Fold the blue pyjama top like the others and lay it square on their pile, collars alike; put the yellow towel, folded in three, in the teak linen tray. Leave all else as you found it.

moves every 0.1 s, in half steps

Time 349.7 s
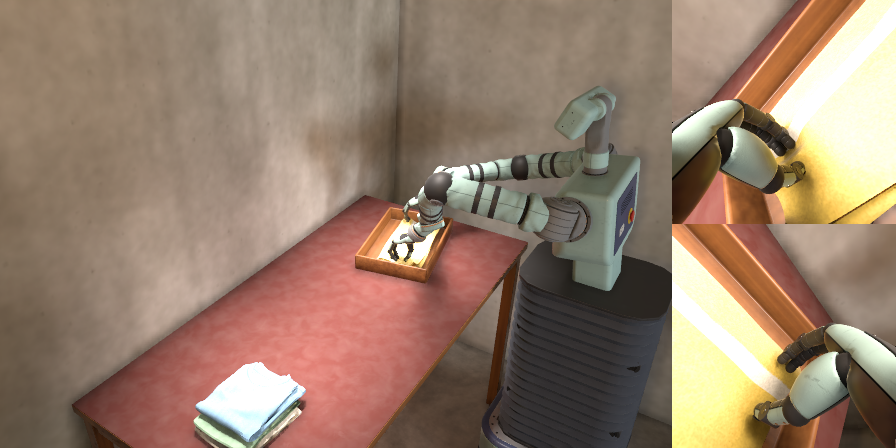C530 R576781731503600498409504540047t512510605i518570605m503569605e671733737 L558787676501600499590499456016t514472603i518445604m504443604e575690613

R486496514 Lt499502501i500500501m500501501
R493498509 Lt499503501i500499501
R497508504 Lm500501500
R498516502 Lm500502500
R500524502e493504491 Lt500501501
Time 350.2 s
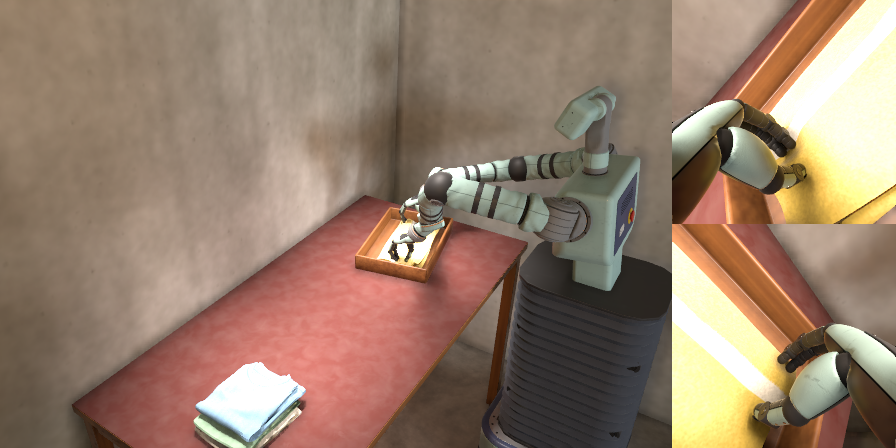C530 R574784733503600498408503540048t512510605i518570605m503569605e668733734 L558787676501600499590499456018t513475604i518445605m504444605e575690613

R502528500e493506491 Lt500501501m500501500
R502516500
Lm500501500
Rt501499500
hold
Rt501497500i500502501m500503501
R498498500t501490500i500509501m500510501
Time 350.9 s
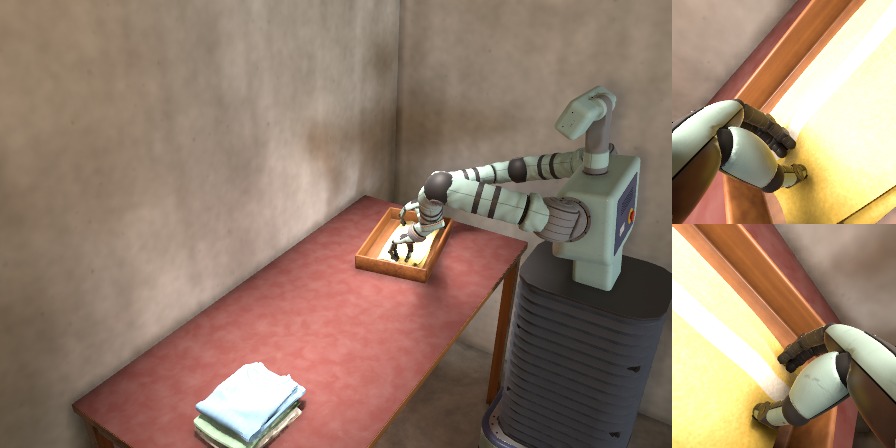C530 R574787734503600499408503540048t513509604i518570605m503569605e668734734 L558787676501600499590499456018t513475604i518445605m504444605e575690613

R492498503t501485499i500513500m500515500
R490498503t500485499i501513499m500515499
R492498503t500488499i500506499m500508499
R496496501i500500499m500499500
Ri500497500
